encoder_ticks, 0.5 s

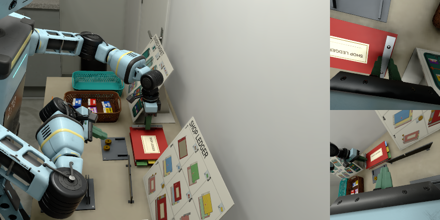R joints 76 28 -87 139 19 -87 -69, 369 -4 181, 67 39 -63, 8 -88 -46, 0. L joints 84 39 -87 76 80 -80 -137, 539 281 52, 0 -1 -100, -10 99 -1, 19. Torso joints 504. Base. Camera 417 -1147 965, 11 86 -50, 99 -7 11
2908,2371,1060,3624,2263,1061,1257,0,3005,2496,1063,2911,2953,1141,487,19,504,0,0,2048

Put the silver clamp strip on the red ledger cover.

2908,2371,1060,3624,2263,1061,1257,0,2998,2492,1062,2905,2949,1148,486,0,504,0,0,2048
